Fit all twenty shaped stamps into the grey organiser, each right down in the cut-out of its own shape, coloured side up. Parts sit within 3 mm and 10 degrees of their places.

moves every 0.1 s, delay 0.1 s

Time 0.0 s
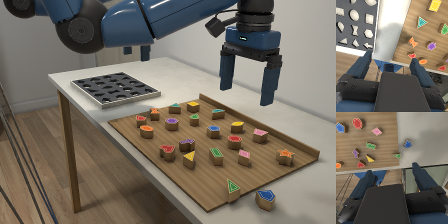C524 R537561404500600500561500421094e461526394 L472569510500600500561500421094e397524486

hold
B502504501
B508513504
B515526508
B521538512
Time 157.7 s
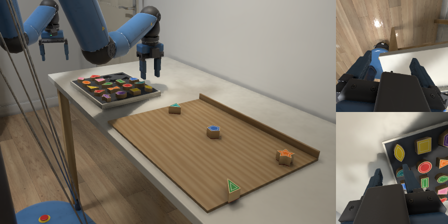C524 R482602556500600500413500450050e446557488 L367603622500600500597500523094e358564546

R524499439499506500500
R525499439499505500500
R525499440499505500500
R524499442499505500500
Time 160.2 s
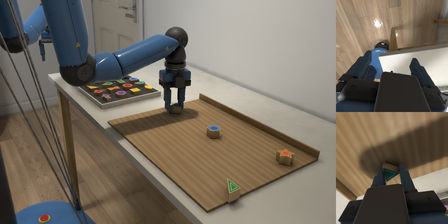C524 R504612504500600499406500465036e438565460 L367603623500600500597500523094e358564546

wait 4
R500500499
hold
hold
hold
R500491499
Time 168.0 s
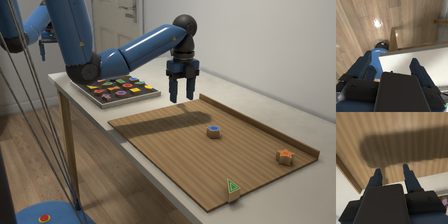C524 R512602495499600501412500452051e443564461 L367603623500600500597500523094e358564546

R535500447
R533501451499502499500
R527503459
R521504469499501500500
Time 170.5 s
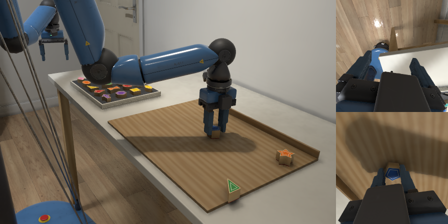C524 R533612462500600500410500457037e454562456 L367603623500600500597500523094e358564546

R499482500
R497476503
R493475508
R486482518
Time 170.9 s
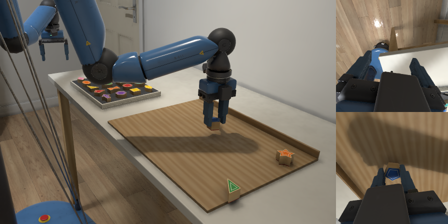C524 R532604463500600500410500457037e454562457 L367603623500600500597500523094e358564546

R477491529500501500500
R468497540500502500500
R463499547
R460500550500501501500
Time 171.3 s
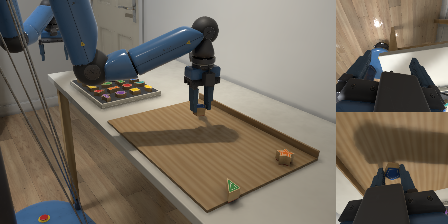C524 R521600478501600499409500458037e448563459 L367603623500600500597500523094e358564546

R460500550501502501500
R461500551501502500500
R461500551501502500500
R460500551
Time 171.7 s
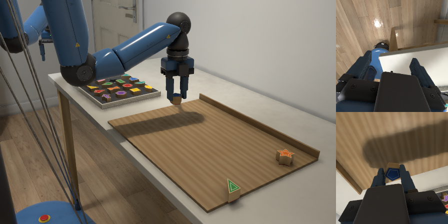C524 R503600500501600499408500460037e439565460 L367603623500600500597500523094e358564546

R460500551501502501500
R460500551
R460500551500502500500
R460500551
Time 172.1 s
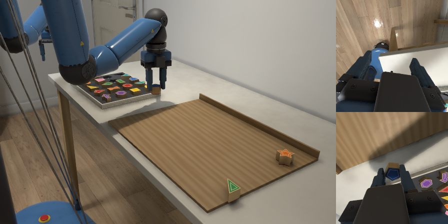C524 R486600522501600499407500463037e437565462 L367603623500600500597500523094e358564546

R461500552501502501500
R461500552
R460500552501502501500
R460500552
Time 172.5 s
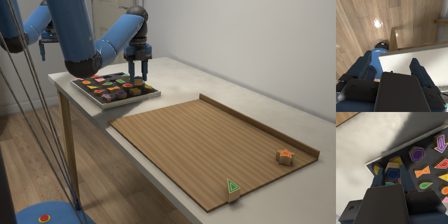C524 R468600544500600499406500465037e438563472 L367603623500600500597500523094e358564546

R460499552501502500500
R460499552501502500500
R461499551
R463499549501502501500
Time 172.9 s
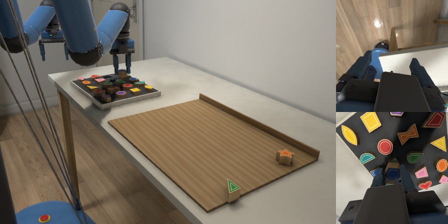C524 R451600567501600499405500468037e437559488 L367603623500600500597500523094e358564546

R465500546
R471502538
R478503529501501500500
R486505519
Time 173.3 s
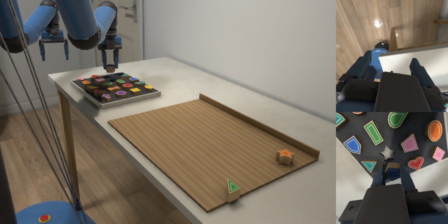C524 R437601585500600499405500469037e433550504 L367603623500600500597500523094e358564546

R492506511
R496504506
R499502503
hold
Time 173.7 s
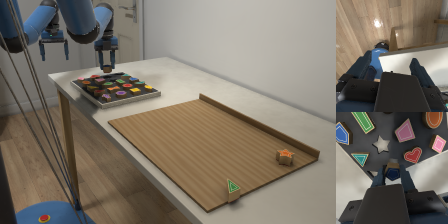C524 R433603589500600500405500470037e431547509 L367603623500600500597500523094e358564546

hold
hold
R500505499500501500500
R500511499500502500500
R500512500
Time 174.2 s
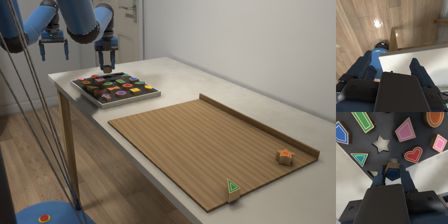C524 R433604589500600500404500471037e431547509 L367603623500600500597500523094e358564546

R500510500
R500509500
R500509500
R500507500
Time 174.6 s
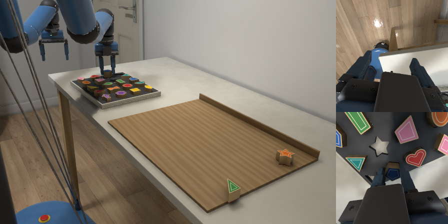C524 R433609589500600500404500472037e431547509 L367603623500600500597500523094e358564546

R500506500
R500503500
hold
hold
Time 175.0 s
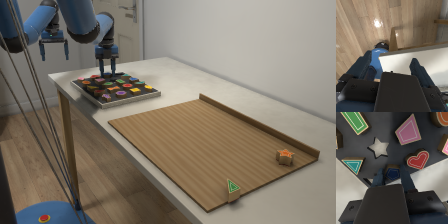C524 R433612589500600500404500472037e431547510 L367603623500600500597500523094e358564546

R500500500500500500506
hold
hold
hold
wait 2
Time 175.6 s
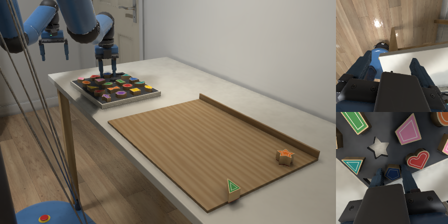C524 R433612589500600500404500472043e431547510 L367603623500600500597500523094e358564546

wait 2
R499490499
R500481499
R503480496
R507483491500500500512
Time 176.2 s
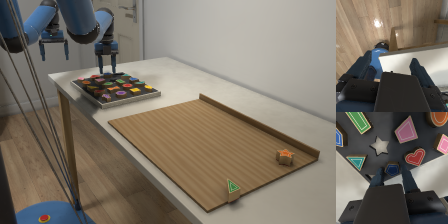C524 R433607589500600500404500472043e431547509 L367603623500600500597500523094e358564546

R516487481500499500500
R525492471499498500500
R535497460499498500500
R541499453500497500500
